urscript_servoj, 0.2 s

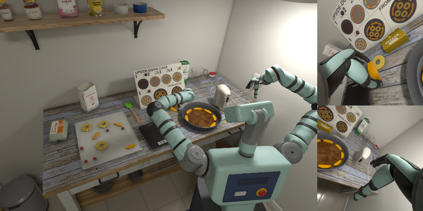R joints 137 81 -76 108 -118 113 -158, 470 -199 342, 0 0 -100, 100 0 0, 81, tips 13 -10 103, 18 89 104, 3 90 105. L joints 114 62 -93 96 104 -104 135, 613 225 107, 0 0 -100, -74 -67 0, 39, tips 12 -4 104, 13 -74 105, 6 -38 53. Torso joints 166. Base. Camera -410 458 964, 78 -9 -62, -9 -100 4
servoj([2.3937, 1.4120, -1.3294, 1.8927, -2.0573, 1.9727, -2.7627]) # right
rq_move(0) # right
set_thumb([0.013, -0.010, 0.103]) # right
set_index([0.018, 0.089, 0.104]) # right
set_middle([0.003, 0.090, 0.105]) # right
servoj([1.9891, 1.0739, -1.6301, 1.6826, 1.8118, -1.8225, 2.3558]) # left
rq_move(131) # left
set_thumb([0.012, -0.004, 0.104]) # left
set_index([0.013, -0.074, 0.105]) # left
set_middle([0.006, -0.038, 0.053]) # left
set_torso([0.166])
set_base([0.000, 0.000, 0.0000])

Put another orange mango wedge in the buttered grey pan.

servoj([2.0406, 0.9777, -1.6594, 1.7327, 1.8835, -1.8794, 2.5185]) # left
rq_move(179) # left
set_thumb([0.013, -0.013, 0.104]) # left
set_index([0.013, -0.066, 0.105]) # left
set_base([0.000, 0.000, 0.0001])
